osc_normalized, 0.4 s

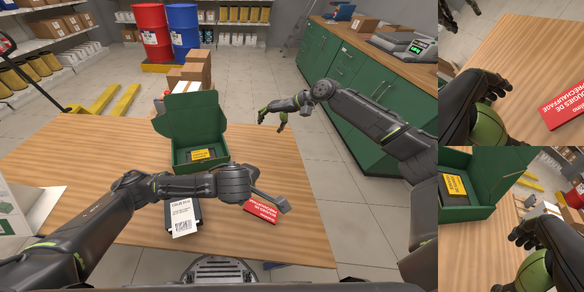R 588 -222 997, 5 8 -100, 58 81 10, 69, tips 15 5 124, 21 89 126, 4 89 126, -13 90 122, -28 91 109. L 333 -100 940, 0 0 -100, -87 49 0, 83, tips 15 1 125, 21 -97 126, 4 -95 125, -13 -96 121, -27 -96 107. Base. Head -1 48. Camera 103 -4 1414, 67 -1 -74, -2 -100 0

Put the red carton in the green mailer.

[0.000, 0.000, 0.000, 0.000, 0.000, 0.000, -0.43, 0.000, 0.000, 0.000, 0.000, 0.000, 0.000, 0.000, 0.000, 0.000, 0.000, 0.000, 0.000, 0.000, 0.000, 0.000, -0.189, -0.405, -0.140, 0.007, 0.004, 0.028, -0.72, 0.000, 0.000, 0.000, 0.000, 0.000, 0.000, 0.000, 0.000, 0.000, 0.000, 0.000, 0.000, 0.001, -0.006, -0.005, 0.000, 0.000, 0.000, 0.000, 0.000]
